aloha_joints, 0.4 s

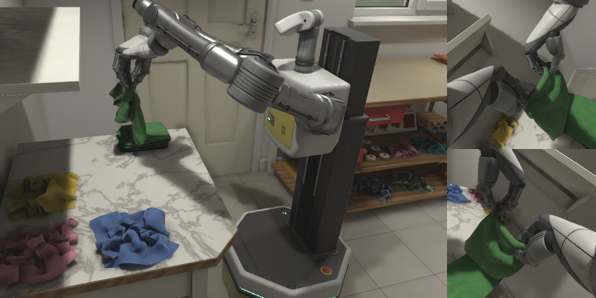R joints 92 66 -54 99 -98 70 -146, 633 -122 1019, 19 10 -98, 89 41 21, 6, tips 17 42 133, 25 63 135, 6 64 136, -12 59 132. L joints 109 53 -72 91 -92 63 -144, 633 -8 1041, 19 -8 -98, -83 53 -20, 0, tips 18 -47 132, 25 -60 135, 6 -59 134, -11 -56 132. Torso joints 478. Base. Camera 743 1147 1457, -30 -82 -49, -95 31 5
[1.908, 0.924, -1.253, 1.581, -1.612, 1.099, -2.521, 0.00, 0.018, -0.047, 0.132, 0.025, -0.060, 0.135, 0.006, -0.059, 0.134, -0.011, -0.056, 0.132, 1.598, 1.149, -0.946, 1.733, -1.703, 1.221, -2.546, 0.06, 0.017, 0.042, 0.133, 0.025, 0.063, 0.135, 0.006, 0.064, 0.136, -0.012, 0.059, 0.132, 0.478, 0.000, 0.000, 0.000]

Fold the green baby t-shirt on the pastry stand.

[1.874, 0.878, -1.248, 1.449, -1.593, 1.073, -2.623, 0.00, 0.019, -0.060, 0.126, 0.023, -0.051, 0.132, 0.006, -0.056, 0.133, -0.011, -0.057, 0.132, 1.594, 1.117, -0.956, 1.662, -1.718, 1.202, -2.596, 0.00, 0.018, 0.059, 0.126, 0.023, 0.052, 0.131, 0.006, 0.058, 0.133, -0.012, 0.059, 0.131, 0.478, 0.000, 0.000, 0.000]
